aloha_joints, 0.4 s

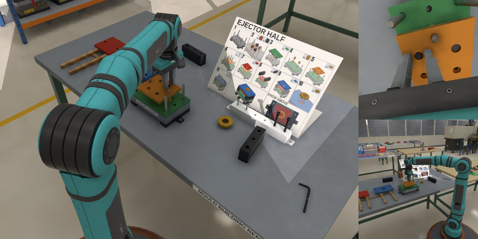R joints -45 -4 104 -1 79 -60, 462 393 111, 2 1 -100, -97 -26 -2, 22. Base. Camera 25 -404 793, 38 62 -69, 86 -51 1
[-0.780, -0.064, 1.807, -0.013, 1.377, -1.048, 0.20, 0.000, 0.000, 0.000]

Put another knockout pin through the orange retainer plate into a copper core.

[-0.776, -0.071, 1.758, -0.010, 1.427, -1.053, 0.24, 0.000, 0.000, 0.000]
